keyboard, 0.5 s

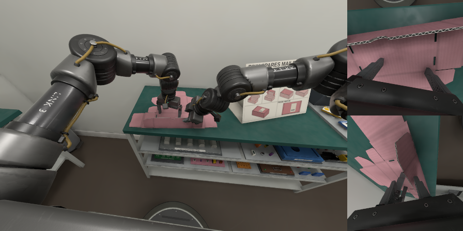R 64 414 407, -36 81 46, -21 40 -89, 46. L -24 469 472, 0 100 1, -93 0 37, 109. Base. Head 6 46. Camera 484, 0 71 70, 100 0 0

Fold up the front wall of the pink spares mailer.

R> d6 f8 w15 k2 q1 j2 x1
